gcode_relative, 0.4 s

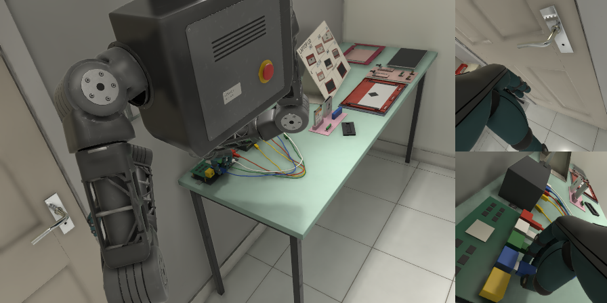R 341 -272 52, 6 -2 -100, 0 -100 2, 15, tips 14 31 124, 24 60 126, 6 62 125, -10 43 56. L 261 215 237, -1 0 -100, -58 -82 1, 96, tips 15 12 123, 21 -106 124, 4 -106 125, -13 -107 122. Base. Camera -534 493 949, 60 -56 -58, -74 -65 -14

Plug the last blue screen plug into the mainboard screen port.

T1 G91 G1 X2.6 Y1.2 Z0.1 A0.0 B-0.4 C-0.8 S0.6
T1 M100 (thumb) 1.3 5.7 -2.3
T1 M100 (index) -1.1 -2.6 -0.8
T1 M100 (middle) -0.4 -2.5 -1.4
